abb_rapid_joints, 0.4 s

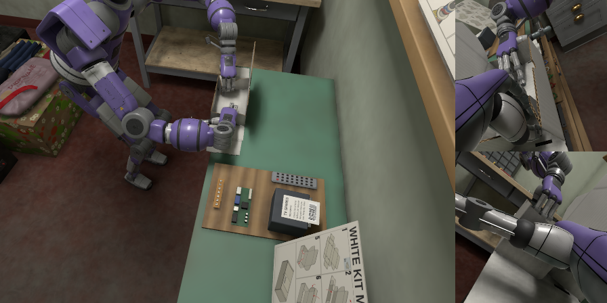R joints 73 17 -33 60 97 -84 -88, 528 -14 747, -7 46 -88, -18 86 47, 87, tips 123 3 33, 21 104 125, 4 106 125, -13 105 121. L joints 85 60 -68 118 75 -51 -9, 456 134 792, 0 0 -100, -48 88 0, 16, tips 15 -31 124, 20 -63 125, 4 -62 125, -13 -63 122. Torso joints 341. Base. Camera 792 -788 1674, -18 56 -81, 93 37 5
T_ROB_R: MoveAbsJ [73.5,16.5,-33.3,59.8,97.4,-83.5,-87.6], vmax, fine, tool0;
T_ROB_R: g_MoveTo 87.3;
T_ROB_R: Set_thumb [122.5,2.9,32.8];
T_ROB_R: Set_index [21.3,104.2,124.8];
T_ROB_R: Set_middle [3.6,106.1,125.5];
T_ROB_R: Set_ring [-12.5,105.3,120.8];
T_ROB_L: MoveAbsJ [85.3,60.4,-68.3,117.6,74.9,-51.3,-9.4], vmax, fine, tool0;
T_ROB_L: g_MoveTo 16.1;
T_ROB_L: Set_thumb [14.7,-31.2,124.3];
T_ROB_L: Set_index [20.1,-63.0,125.4];
T_ROB_L: Set_middle [4.2,-61.5,124.7];
T_ROB_L: Set_ring [-12.6,-63.1,121.8];
Set_torso [340.7];
Set_base [0.0,0.0,0.0];

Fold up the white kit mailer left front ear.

T_ROB_R: MoveAbsJ [73.7,16.1,-33.8,58.0,96.6,-83.2,-87.8], vmax, fine, tool0;
T_ROB_R: g_MoveTo 72.2;
T_ROB_R: Set_thumb [122.2,0.4,31.6];
T_ROB_R: Set_index [20.0,97.4,127.0];
T_ROB_R: Set_middle [2.6,101.2,126.1];
T_ROB_R: Set_ring [-12.6,105.2,120.8];
T_ROB_L: MoveAbsJ [85.1,59.9,-68.5,118.2,74.7,-51.5,-9.7], vmax, fine, tool0;
T_ROB_L: g_MoveTo 16.2;
T_ROB_L: Set_thumb [14.6,-31.0,124.1];
T_ROB_L: Set_index [21.1,-62.8,126.3];
T_ROB_L: Set_middle [4.2,-62.1,125.1];
T_ROB_L: Set_ring [-12.6,-63.0,121.2];
Set_base [0.1,-0.1,0.0];
